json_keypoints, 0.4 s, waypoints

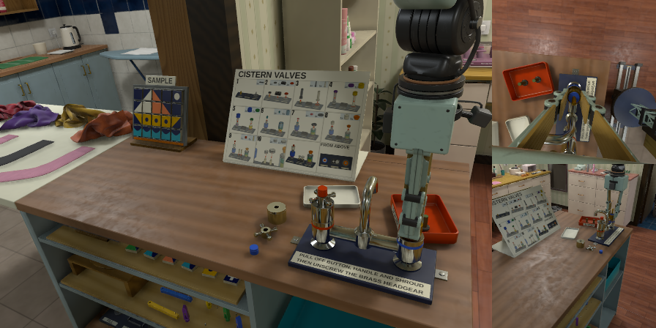R 745 -311 975, 0 0 -100, -100 5 0, 32. Camera 141 -331 1399, 77 45 -46, 46 -88 -10
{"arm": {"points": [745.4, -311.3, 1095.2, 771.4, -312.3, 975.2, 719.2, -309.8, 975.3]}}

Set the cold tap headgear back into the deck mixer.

{"arm": {"points": [745.4, -311.5, 1093.2, 761.2, -325.6, 973.1, 729.8, -297.0, 973.2]}}
